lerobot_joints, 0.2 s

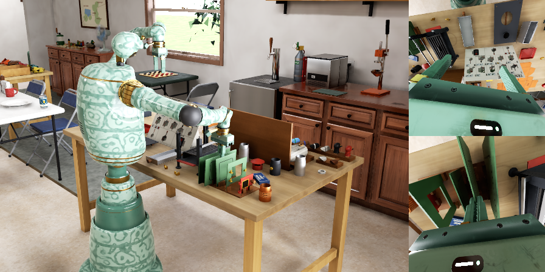R joints 78 63 -89 102 110 -92 47, 440 -339 139, -2 5 -100, -34 94 6, 4. L joints 145 44 -97 117 -87 122 -147, 309 170 499, 0 0 -100, 0 100 0, 110. Torso joints 380. Base. Camera -436 -2069 872, 39 87 -31, 91 -41 0
{"right_j1.pos": 78.3, "right_j2.pos": 63.4, "right_j3.pos": -89.1, "right_j4.pos": 102.4, "right_j5.pos": 110.0, "right_j6.pos": -91.9, "right_j7.pos": 46.9, "right_grip.pos": 3, "left_j1.pos": 144.8, "left_j2.pos": 43.7, "left_j3.pos": -96.9, "left_j4.pos": 117.0, "left_j5.pos": -87.4, "left_j6.pos": 121.9, "left_j7.pos": -147.5, "left_grip.pos": 100, "t1.pos": 379.9, "forward.pos": 0.0, "left.pos": 0.0, "turn_left.pos": 0.0}

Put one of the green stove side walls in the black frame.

{"right_j1.pos": 80.8, "right_j2.pos": 64.2, "right_j3.pos": -88.5, "right_j4.pos": 103.5, "right_j5.pos": 113.0, "right_j6.pos": -95.1, "right_j7.pos": 48.4, "right_grip.pos": 0, "left_j1.pos": 144.8, "left_j2.pos": 43.8, "left_j3.pos": -96.9, "left_j4.pos": 117.1, "left_j5.pos": -87.4, "left_j6.pos": 121.9, "left_j7.pos": -147.4, "left_grip.pos": 100, "t1.pos": 380.0, "forward.pos": 0.2, "left.pos": 0.1, "turn_left.pos": 0.0}
